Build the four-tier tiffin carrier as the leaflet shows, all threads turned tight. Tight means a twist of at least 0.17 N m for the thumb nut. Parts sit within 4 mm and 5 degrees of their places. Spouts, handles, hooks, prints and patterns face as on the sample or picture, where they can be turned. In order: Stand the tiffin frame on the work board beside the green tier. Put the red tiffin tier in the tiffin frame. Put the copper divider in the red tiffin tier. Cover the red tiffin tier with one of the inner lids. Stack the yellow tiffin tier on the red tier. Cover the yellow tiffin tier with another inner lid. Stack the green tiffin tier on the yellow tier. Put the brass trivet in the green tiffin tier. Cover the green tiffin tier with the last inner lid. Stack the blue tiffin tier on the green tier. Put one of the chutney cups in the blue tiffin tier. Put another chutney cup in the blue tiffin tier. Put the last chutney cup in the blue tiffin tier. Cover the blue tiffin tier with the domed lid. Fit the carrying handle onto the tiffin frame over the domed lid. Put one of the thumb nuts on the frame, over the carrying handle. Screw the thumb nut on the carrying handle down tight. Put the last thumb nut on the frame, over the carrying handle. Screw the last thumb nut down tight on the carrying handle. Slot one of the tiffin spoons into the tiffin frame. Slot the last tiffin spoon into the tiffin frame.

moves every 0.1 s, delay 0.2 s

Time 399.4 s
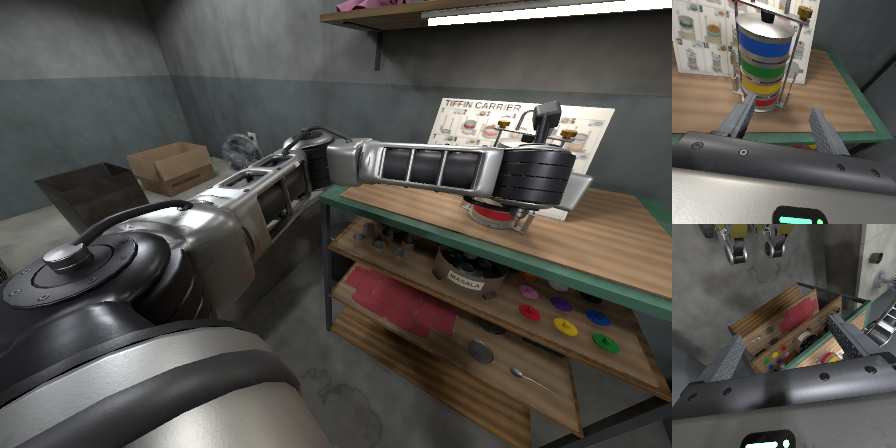C535 R577521209475585546434450556110e591526134 L591543342567536565570500428070e492531341 E549535

done
